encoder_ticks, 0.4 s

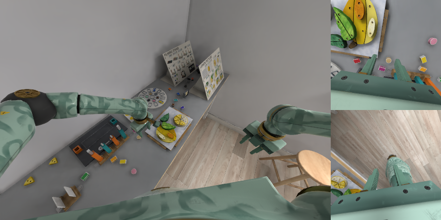R joints 47 96 -74 135 93 -79 -44, 249 -398 192, 0 -1 -100, -94 -34 1, 42. L joints 84 16 -114 88 102 -75 141, 434 61 113, 1 1 -100, -69 73 0, 51. Torso joints 435. Base. Head -8 50. Camera 113 -11 668, 64 -9 -77, -14 -99 0
2588,3143,1203,3584,3109,1154,1549,42,3006,2226,746,3047,3203,1200,3647,51,435,0,0,2048,1956,2618

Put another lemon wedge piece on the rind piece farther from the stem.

2588,3143,1204,3585,3109,1153,1550,42,3040,2446,687,3329,3088,1213,3710,51,435,0,0,2048,1956,2618
